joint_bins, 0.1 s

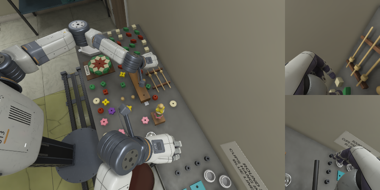R joints 78 34 -54 104 -127 101 -127, 594 -144 263, 0 0 -100, 100 0 0, 96, tips 15 -12 123, 21 106 124, 4 106 125, -13 107 122, -28 104 102. L joints 79 41 -81 92 33 -92 47, 653 300 135, -4 51 -86, -99 -14 -4, 16, tips 15 -24 124, 15 -66 125, 6 -44 74, -10 -41 66, -21 -39 60. Torso joints 665. Camera 536 -194 773, 7 44 -89, 98 -18 -1

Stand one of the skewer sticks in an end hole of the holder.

128 128 128 128 128 128 128 255 128 128 128 128 128 128 128 128 128 128 128 128 128 128 128 126 119 124 111 120 133 126 43 128 128 128 128 128 128 128 128 128 128 128 128 128 128 128 128
